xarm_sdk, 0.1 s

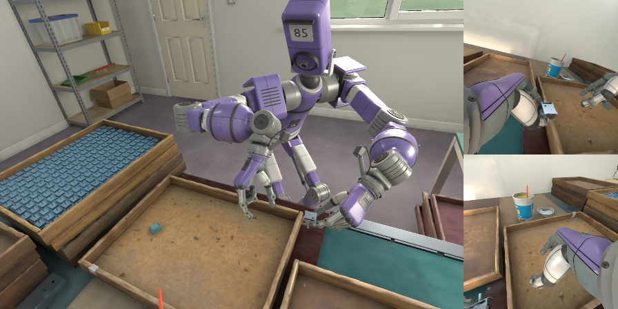R 544 -391 897, 49 14 -86, 13 -99 -9, 34, tips 15 13 124, 15 80 125, 6 44 74, -10 40 66. L 616 -266 879, -40 -67 -63, -80 59 -11, 15, tips 15 -25 124, 16 -67 125, 7 -45 63, -10 -42 56. Camera 996 -581 1407, -80 22 -56, 32 94 -8
right.set_servo_cartesian([543.7, -391.0, 897.2, -174.0, -30.0, 4.7])
right.set_gripper_position(303)
right.move_thumb(14.9, 12.8, 124.4)
right.move_index(15.1, 80.2, 125.1)
right.move_middle(6.2, 43.9, 73.9)
right.move_ring(-10.0, 40.3, 66.1)
left.set_servo_cartesian([616.4, -265.7, 879.4, -169.7, -50.4, -134.1])
left.set_gripper_position(137)
left.move_thumb(14.9, -25.2, 124.2)
left.move_index(15.6, -66.5, 125.3)
left.move_middle(6.5, -44.7, 63.2)
left.move_ring(-10.0, -42.3, 56.0)

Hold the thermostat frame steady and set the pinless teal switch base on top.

right.set_servo_cartesian([527.7, -421.2, 890.2, -174.3, -28.6, -4.2])
right.set_gripper_position(299)
right.move_thumb(15.0, 12.8, 124.4)
right.move_index(15.3, 80.2, 125.1)
right.move_middle(6.3, 43.7, 73.5)
right.move_ring(-10.0, 40.3, 66.2)
left.set_servo_cartesian([601.1, -284.0, 874.4, -169.7, -50.4, -134.4])
left.set_gripper_position(0)
left.move_thumb(17.0, -46.2, 118.2)
left.move_index(18.3, -45.9, 118.4)
left.move_middle(6.5, -44.8, 63.2)
left.move_ring(-9.9, -41.4, 56.4)
